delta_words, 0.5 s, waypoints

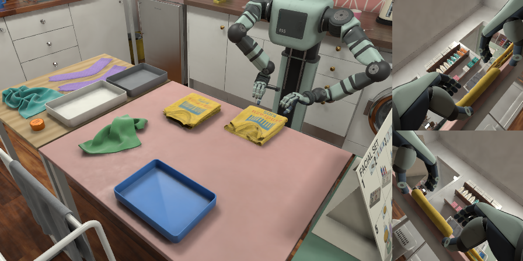R 290 705 1199, -28 55 -79, -18 -84 -52, 46, tips 12 10 104, 18 68 105, 4 69 105, -10 69 102. L 387 702 1121, -73 54 -42, 46 84 30, 45, tips 12 -11 105, 18 -68 105, 3 -68 105, -11 -69 102. Base. Camera 1534, 0 59 81, 100 0 0

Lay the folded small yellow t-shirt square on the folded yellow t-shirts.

R right 4 down 19 near 22 tipnear 10 tipleft 3 open 1t500500500i500499500m500500500r500500500 L right 3 down 19 near 22 tipnear 5 tipleft 9 open 1t500500500i500501500m500501500r500501500 B500500500
